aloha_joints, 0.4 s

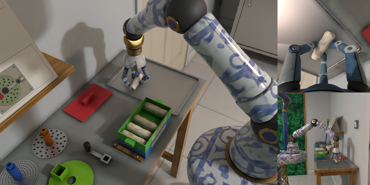R joints 3 49 -22 86 22 49 -42, 570 -162 23, 1 0 -100, 99 16 0, 36, tips 0 -27 146, 22 13 146, -22 13 146. Torso joints 524. Base. Camera 143 491 754, 37 -59 -72, -85 -52 -1
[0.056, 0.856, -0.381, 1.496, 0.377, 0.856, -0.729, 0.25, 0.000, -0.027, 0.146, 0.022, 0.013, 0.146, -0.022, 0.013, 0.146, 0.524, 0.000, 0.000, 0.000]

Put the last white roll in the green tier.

[0.053, 0.843, -0.385, 1.495, 0.372, 0.869, -0.726, 0.13, 0.000, -0.022, 0.145, 0.018, 0.011, 0.145, -0.018, 0.010, 0.145, 0.524, 0.000, 0.000, 0.000]
